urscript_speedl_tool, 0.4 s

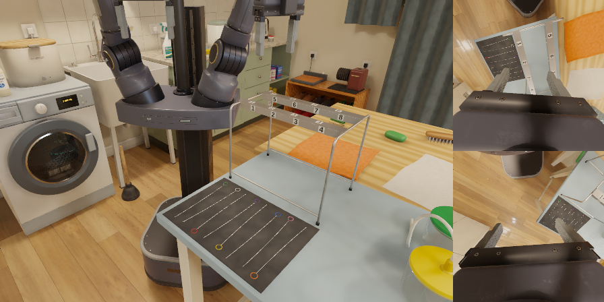R -198 87 764, 0 100 0, 99 0 -14, 110. L 117 116 715, 0 100 0, 89 0 46, 78. Camera 497, 0 49 87, 100 0 0

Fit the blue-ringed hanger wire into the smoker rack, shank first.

speedl(in_tool([0.000, 0.000, 0.000, 0.00, 0.00, 0.00]), a=5) # right
rq_move(0) # right
speedl(in_tool([-0.091, -0.070, 0.059, 0.00, 0.00, -0.71]), a=5) # left
rq_move(99) # left
